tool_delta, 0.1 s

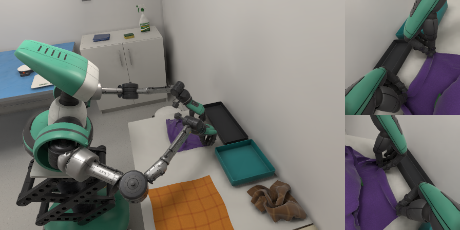R 111 780 755, 0 100 0, 70 0 72, 0, tips 15 43 126, 22 50 126, 6 49 127, -13 47 122, -28 49 110. L 89 780 891, 0 100 0, -95 1 31, 0, tips 14 -44 122, 20 -56 126, 4 -53 124, -12 -50 122, -28 -51 109. Base. Camera 802, -3 63 78, 100 5 0

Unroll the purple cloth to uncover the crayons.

R500499500500500499500t504535484i496482492m499491495r500501500l500501500 L500501500t501503500i501500499m500494500r500491500l499491500 B500500500
